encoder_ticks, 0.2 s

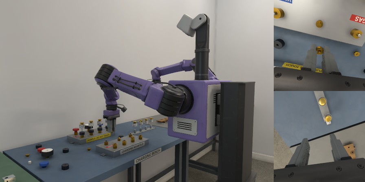R joints 142 34 20 72 113 93 -102, 577 -385 238, 0 0 -100, 98 -18 0, 50. L joints 113 20 55 82 -41 -80 76, 563 97 94, 1 0 -100, -6 100 0, 18. Torso joints 753. Base. Camera -340 908 405, 65 -75 -6, -76 -65 0
3658,2430,2272,2863,3337,3107,886,50,3331,2275,2673,2976,1584,1133,2917,18,753,0,0,2048

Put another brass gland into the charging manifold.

3659,2431,2272,2864,3337,3105,888,50,3415,2357,2652,3178,1558,1162,2998,0,754,0,0,2048
